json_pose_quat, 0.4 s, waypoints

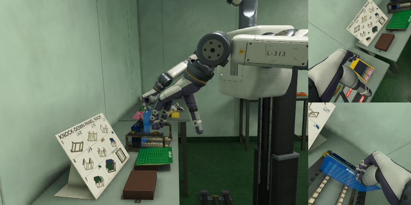R 373 -556 1062, 8 -6 -99, 89 -45 10, 0, tips 15 40 124, 23 51 125, 6 51 125, -10 43 56, -22 42 51. L 477 294 1174, 0 0 -100, -64 77 0, 96, tips 15 12 123, 21 -106 124, 4 -106 125, -13 -107 122, -28 -104 102. Base. Camera 678 834 1336, -24 -96 -16, -97 25 -5
{"right": {"position": [0.373, -0.556, 1.062], "rotation": [0.047, 0.851, 0.522, 0.017], "gripper": 0.000, "thumb": [0.015, 0.040, 0.124], "index": [0.023, 0.051, 0.125], "middle": [0.006, 0.051, 0.125], "ring": [-0.010, 0.043, 0.056], "little": [-0.022, 0.042, 0.051]}, "left": {"position": [0.477, 0.294, 1.174], "rotation": [0.001, 0.340, -0.940, 0.002], "gripper": 0.096, "thumb": [0.015, 0.012, 0.123], "index": [0.021, -0.106, 0.124], "middle": [0.004, -0.106, 0.125], "ring": [-0.013, -0.107, 0.122], "little": [-0.028, -0.104, 0.102]}, "base": [0.000, 0.000, 0.000]}

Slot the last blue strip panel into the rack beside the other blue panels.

{"right": {"position": [0.369, -0.556, 1.058], "rotation": [0.040, 0.852, 0.522, 0.027], "thumb": [0.017, 0.061, 0.115], "index": [0.021, 0.041, 0.121], "middle": [0.006, 0.042, 0.120]}, "left": {"position": [0.477, 0.295, 1.174], "rotation": [0.002, 0.343, -0.939, 0.001]}, "base": [0.000, -0.001, 0.000]}
